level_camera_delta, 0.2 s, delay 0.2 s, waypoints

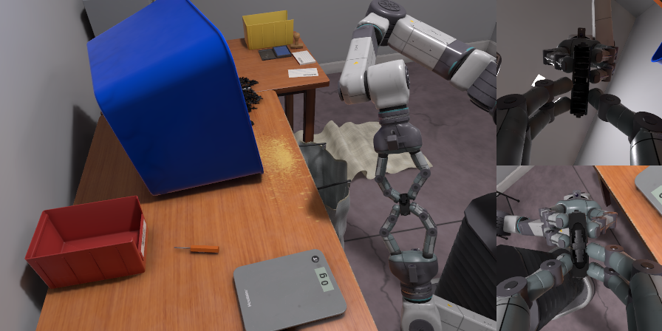R 282 572 560, 11 83 -55, -92 29 26, 12, tips 0 -14 145, 12 15 147, -12 15 146. L 276 584 520, -9 -81 58, -92 30 26, 15, tips 0 17 145, 12 -15 146, -12 -15 146. Camera 1512, -5 64 77, 100 8 0

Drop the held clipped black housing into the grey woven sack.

R490470550500500500489t500524487i500479491m500479491 L499500499500499500509t500505500i500494500m500493500
